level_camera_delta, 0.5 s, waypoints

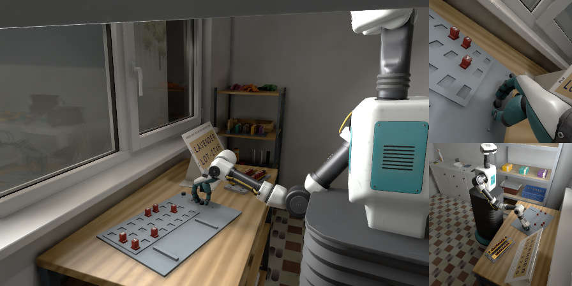R -43 520 1046, 1 100 0, -81 1 59, 30, tips 15 25 124, 24 69 125, 6 69 125, -10 40 66, -22 39 59. Base. Camera 544, 0 25 97, 100 -2 0

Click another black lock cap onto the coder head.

R500501500500500500490t500504500i500495500m500495500r500500500l501500499 B500500500
